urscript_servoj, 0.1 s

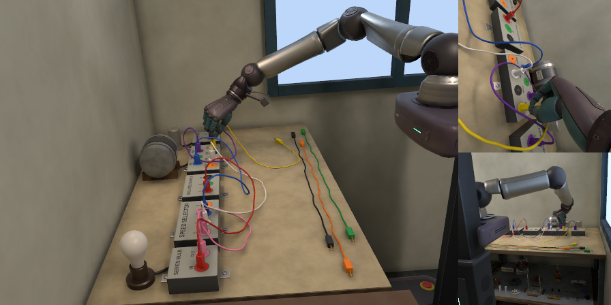R joints 69 81 61 70 -27 28 -87, 646 -305 84, 34 -19 -92, 72 68 13, 0, tips 15 40 123, 17 52 124, 6 44 69, -10 41 62, -22 40 56. Torso joints 715. Base. Camera 600 985 580, 0 -92 -40, -100 3 -8
servoj([1.2089, 1.4172, 1.0711, 1.2250, -0.4687, 0.4901, -1.5215])
rq_move(255)
set_thumb([0.015, 0.040, 0.123])
set_index([0.017, 0.052, 0.124])
set_middle([0.006, 0.044, 0.069])
set_ring([-0.010, 0.041, 0.062])
set_little([-0.022, 0.040, 0.056])
set_torso([0.715])
set_base([0.000, 0.000, 0.0000])

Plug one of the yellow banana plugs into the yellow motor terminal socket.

servoj([1.2054, 1.4245, 1.0724, 1.2164, -0.4689, 0.4901, -1.5259])
set_thumb([0.015, 0.037, 0.124])
set_index([0.016, 0.057, 0.125])
set_middle([0.006, 0.044, 0.071])
set_ring([-0.010, 0.041, 0.064])
set_little([-0.022, 0.040, 0.058])
set_base([0.000, 0.000, 0.0004])
